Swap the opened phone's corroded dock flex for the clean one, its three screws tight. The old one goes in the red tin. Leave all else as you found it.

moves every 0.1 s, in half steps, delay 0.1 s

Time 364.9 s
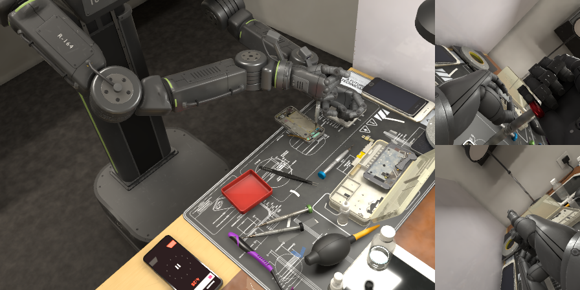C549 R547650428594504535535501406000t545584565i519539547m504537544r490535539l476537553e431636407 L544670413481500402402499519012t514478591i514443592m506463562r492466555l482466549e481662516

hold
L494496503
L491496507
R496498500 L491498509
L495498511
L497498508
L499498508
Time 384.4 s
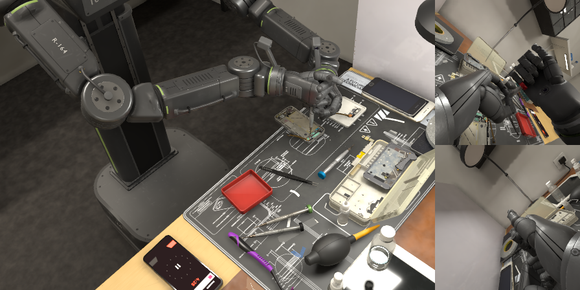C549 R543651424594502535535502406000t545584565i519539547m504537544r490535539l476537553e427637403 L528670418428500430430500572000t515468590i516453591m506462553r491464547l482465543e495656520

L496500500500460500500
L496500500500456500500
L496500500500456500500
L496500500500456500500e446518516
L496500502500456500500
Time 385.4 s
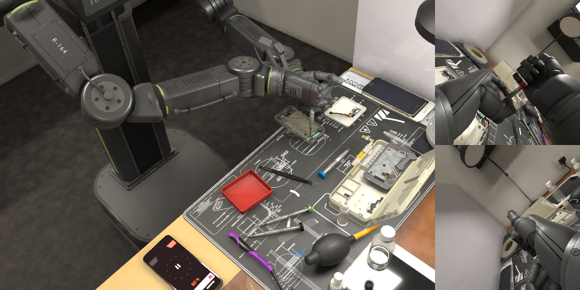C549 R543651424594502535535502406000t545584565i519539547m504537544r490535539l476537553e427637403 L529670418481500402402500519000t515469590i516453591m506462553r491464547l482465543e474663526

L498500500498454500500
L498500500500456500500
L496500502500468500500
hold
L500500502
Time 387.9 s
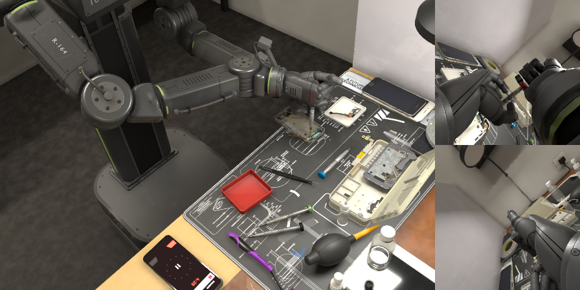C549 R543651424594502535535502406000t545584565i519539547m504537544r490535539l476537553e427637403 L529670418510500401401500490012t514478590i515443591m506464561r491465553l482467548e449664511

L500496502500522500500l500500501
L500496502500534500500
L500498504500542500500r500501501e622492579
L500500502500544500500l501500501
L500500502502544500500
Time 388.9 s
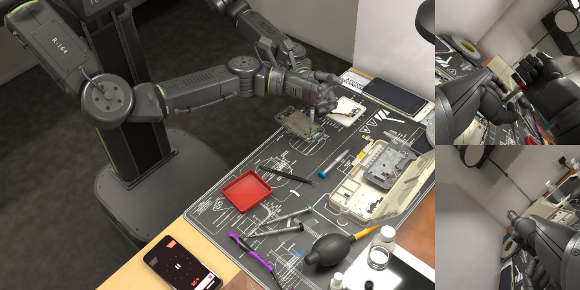C549 R543651424594502535535502406000t545584565i519539547m504537544r490535539l476537553e427637403 L528669418460500408408499540012t514478590i515443591m506464562r491467556l482467550e482660529

L500498500500544498500
L500498500500544500500
L500498498500544500500
L500498500500536500500
hold
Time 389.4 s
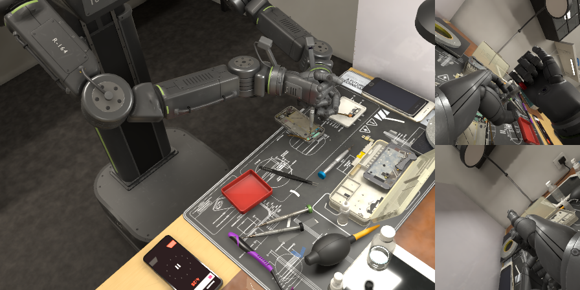C549 R543651424594502535535502406000t545584565i519539547m504537544r490535539l476537553e427637403 L528669418433499426426500567012t514478590i515443591m506464562r491467556l482467550e494656524

L498498500502510500500
hold
hold
hold
Lt500495500i500505500
hold
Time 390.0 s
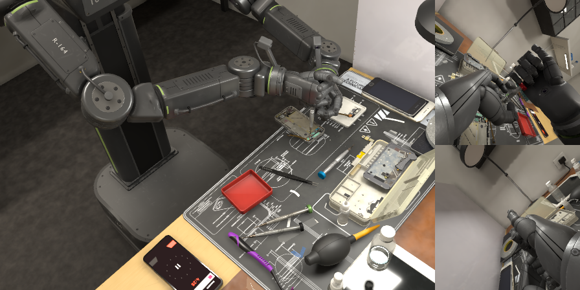C549 R543651424594502535535502406000t545584565i519539547m504537544r490535539l476537553e427637403 L528669418428500431431499572012t514478590i515443591m506464562r491467556l482467550e497654522

hold
Li500505500
Li500505500
Lt500499500
Lt500498500i500505500
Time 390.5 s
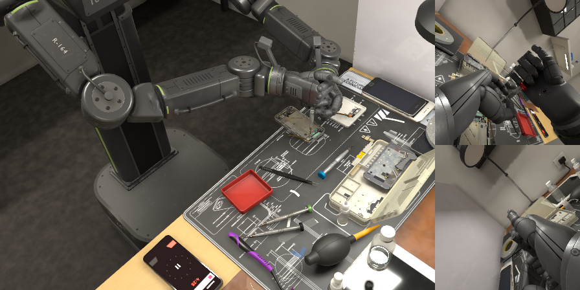C549 R543651424594502535535502406000t545584565i519539547m504537544r490535539l476537553e427637403 L528669418428500431431499572003t514473590i515450592m506464562r491467556l482467550e497654522

Lt500497500i500505500
Lt500496500i500499500
L496498500t500496500i500499499
Lt501499499i501503498
Lt501498498i501507497m500500499r500499498l500500499
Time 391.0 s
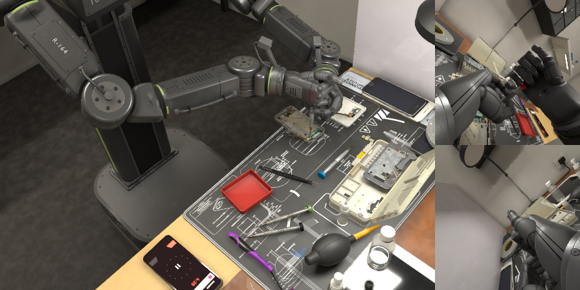C549 R543651424594502535535502406000t545584565i519539547m504537544r490535539l476537553e427637403 L528669418428500431431499572000t514470591i515452592m506464562r491467556l482467550e497654522

Lt501496497i502509496m500500497r500500497l500500498
Lt500495497
R496498500500500498500 Li501507497m500500497r500500498l501500498
Lm500500497r500500498l501500498
Lr500500498
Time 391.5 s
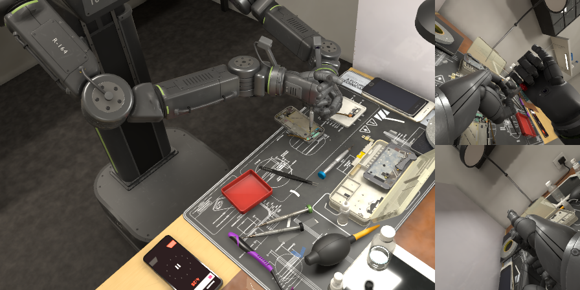C549 R543651424594502534534502406000t545584565i519539547m504537544r490535539l476537553e427637403 L528669418428500431431499572000t515470590i517454591m506464559r492466553l482467548e497654522

L496500500t501495498m500500497r500500498l500500498
Lr500500498l500500498
hold
Lm500500498r500500498l500500498
hold
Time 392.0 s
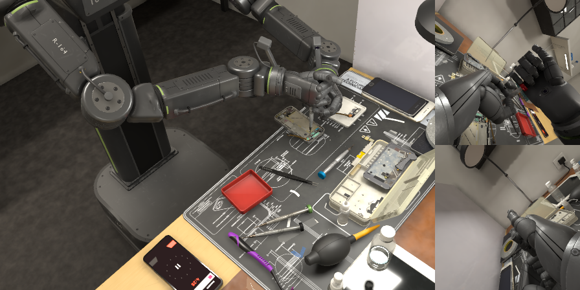C549 R543651424594501534534502406000t545584565i519539547m504537544r490535539l476537553e427637404 L528670418428500431431499572000t515470590i516454592m506464555r492467550l482467545e497654522

hold
L496500500m500499499r500499499l500499499
hold
hold
L496500498
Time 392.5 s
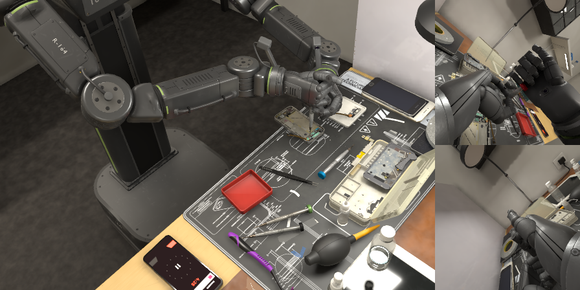C549 R543651424594501534534502406000t545584565i519539547m504537544r490535539l476537553e427637404 L528670419428500431431499572000t515470590i516454592m506463553r492466548l482466543e497654522

Lr500499499l500499499
hold
hold
hold
Lr499499499
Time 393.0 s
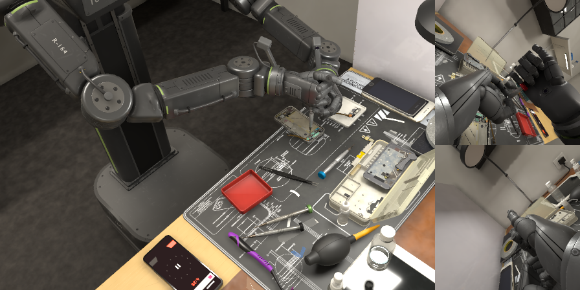C549 R543651424594501534534502406000t545584565i519539547m504537544r490535539l476537553e427637403 L528670418428500431431499572000t515470590i516455592m506463553r492465547l482465542e497654522

hold
hold
hold
hold
hold
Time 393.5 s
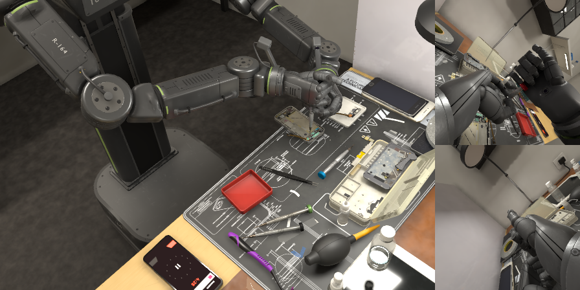C549 R543651424594501535535502406000t545584565i519539547m504537544r490535539l476537553e427637403 L528670418428500431431499572000t515470590i516455592m506463553r491464547l481465542e497654522

L496502500500486498500
L496502500500472498500
L494500501500460500500e455520531
L494500501500456500500
L496500500500454500500
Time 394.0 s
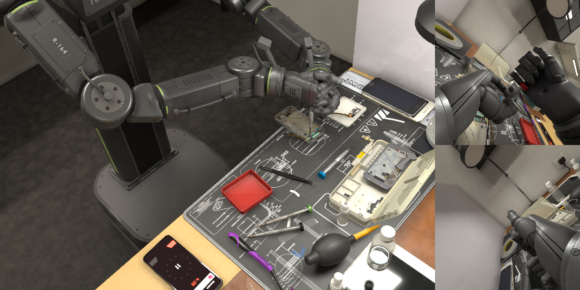C549 R543651424594501535535502406000t545584565i519539547m504537544r490535539l476537553e427637403 L528670418442500418418500558000t516470590i516455592m506463553r491464547l481465542e491657526

R500498500 L496500500498454500500
L496500500498456500500
L496500500498456500500
L496500500500456500500
L496500500500454500500
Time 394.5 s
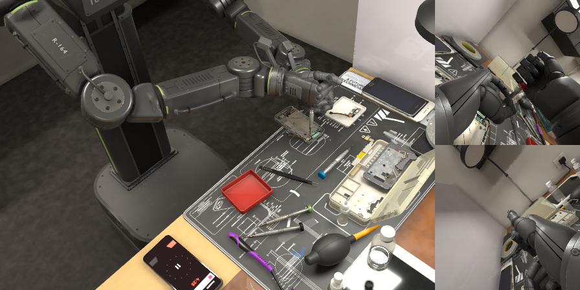C549 R543651424594501535535502406000t545584565i519539547m504537544r490535539l476537553e427637403 L529670418468500405405500532000t516470590i516455592m506463553r491464547l481465542e481661528

L496500500500454500500
L496498500498454500500
L496498500498454500500
L496500500500456502500
L496500500500470502500
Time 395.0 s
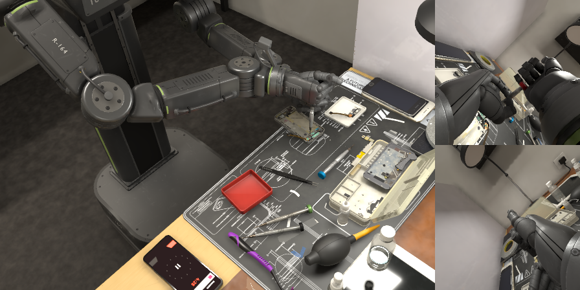C549 R543651424594501535535502406000t545584565i519539547m504537544r490535539l476537553e427637404 L529670418500500400400500500000t515470590i516455592m506463553r491464547l481465542e461665520

Lt499494497
L500500500500494500500
L500498500
hold
hold
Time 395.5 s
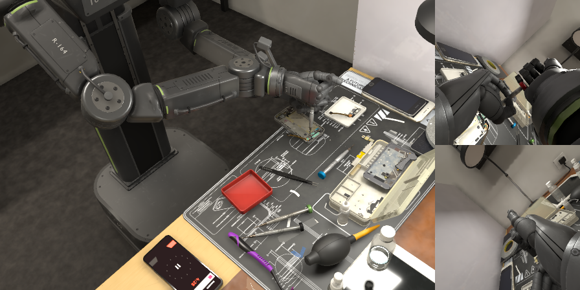C549 R543650424594501535535502406000t545584565i519539547m504537544r490535539l476537553e427637404 L529670418510500401401500490000t515470590i516455592m506463553r491464547l481465542e450664512

hold
hold
hold
hold
hold
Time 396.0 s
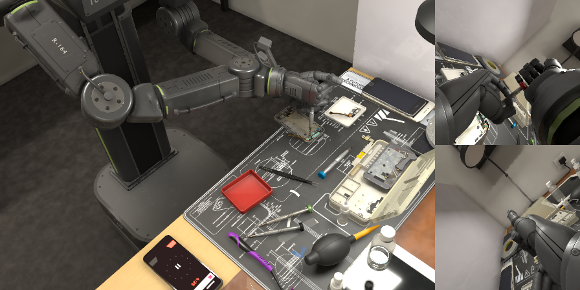C549 R543650424594501535535502406000t545584565i519539547m504537544r490535539l476537553e427637404 L529670418510500401401500490000t515470590i516455592m506463553r491464547l481465542e450664512

hold
hold
hold
hold
hold
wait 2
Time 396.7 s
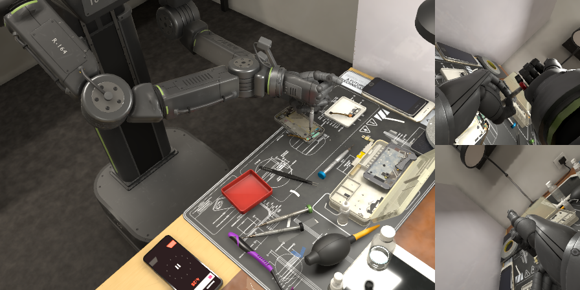C549 R543650424594501535535502406000t545584565i519539547m504537544r490535539l476537553e427637404 L529670418510500401401500490000t515470590i516455592m506463553r491464547l481465542e450664512

hold
Lt500497498i501504498
Lt500499500i500501500
Lt500501500i500499500
Lt500501500i500498500
Lt500502500i500498500
Lt500503500i500497500
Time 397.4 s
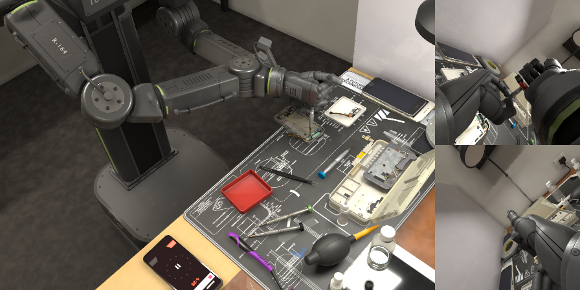C549 R543650424594501535535502406000t545584565i519539547m504537544r490535539l476537553e427637404 L529670418510500401401500490001t515472590i516453592m506463553r491464547l481465542e450664512

Lt499508500i498490499m500501503r500501502l500501502
Lt499508501i499491500m500500505r500501503
Lt499504501r500502506l501502505
Lm499500505r500500504l501501503
Lm499500505r500500503l501501505
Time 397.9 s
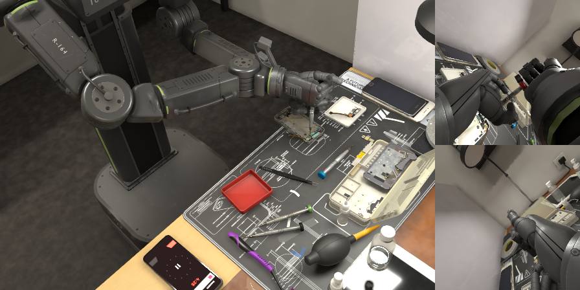C549 R543650424594501535535502406000t545584565i519539547m504537544r490535539l476537553e427637404 L529670418510500401401500490013t514479590i515444592m506463557r491466550l481466545e450664512

Lr500500502
Lm500500502l500501502
Lr500500502l500500501
L499498506500502500500l500500501
L498494520500508500500
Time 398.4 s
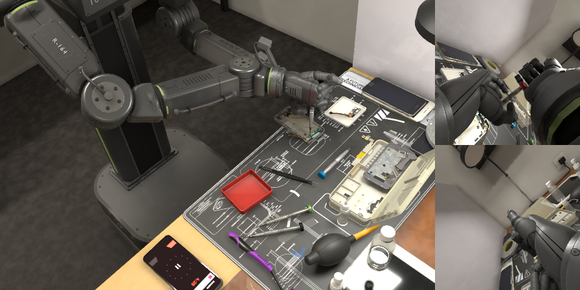C549 R543650424594501535535502406000t545584565i519539547m504537544r490535539l476537553e427637404 L529670418510500401401500490013t514479591i515443592m505463562r491466554l482467549e450664512

L502492532500514500500r500500501
L510494535500518500500
L524498530500520500500
L542498515500520500500
L554498500500520500500
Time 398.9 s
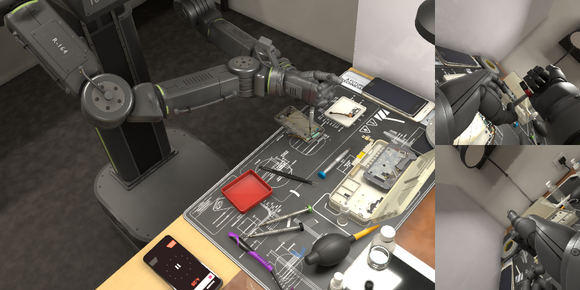C549 R543650424594501535535502406000t545584565i519539547m504537544r490535539l476537553e427637404 L532669424499500400400499501013t514479591i515443592m505463562r491466555l482467550e461664524

L561498487500520500500e597486501
L553498472500520500500e589484484
L533498456500520500500e577484471
L514498442500518498500
L497502438
